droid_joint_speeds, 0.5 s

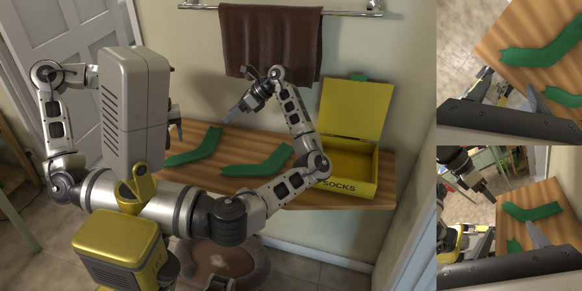R joints 81 35 -47 82 -62 97 -32, 461 -99 203, -17 73 -66, 98 5 -20, 70. L joints 145 25 -126 110 -44 72 -90, 366 95 136, 0 0 -100, 49 -87 0, 72. Torso joints 226. Base. Camera -400 -402 816, 72 30 -63, 32 -94 -8

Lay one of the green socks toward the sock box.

[0.05, -0.39, -0.36, -0.39, -0.65, -0.40, 0.08, 0.68, -0.27, 0.19, -0.06, 0.13, -0.37, -0.12, 0.31, 0.68, 0.000, 0.001, 0.000, 0.000]
